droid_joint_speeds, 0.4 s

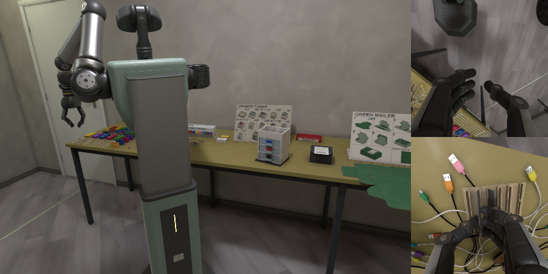R joints 85 20 -125 58 -50 16 78, 654 -213 51, 5 8 -100, 53 84 10, 6, tips 0 -13 145, 23 11 147, 0 11 147, -23 10 147. L joints 152 -16 146 133 30 26 80, 398 332 334, 1 1 -100, -1 100 1, 15, tips 0 17 144, 23 -15 146, 0 -16 146, -23 -15 146. Torso joints 836. Base. Camera -1026 209 659, 87 -37 -32, -41 -91 -4

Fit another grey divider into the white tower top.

[-0.06, -0.03, 0.00, -0.07, 0.04, -0.01, -0.02, 0.96, 0.000, 0.000, 0.000, 0.000, 0.000, 0.000, 0.000, 0.000, 0.000, 0.000, 0.000, 0.000, 0.00, 0.00, 0.00, 0.00, 0.00, 0.00, 0.00, 0.87, 0.000, 0.000, 0.000, 0.000, 0.000, 0.000, 0.000, 0.000, 0.000, 0.000, 0.000, 0.000, 0.000, 0.000, 0.000, 0.000]
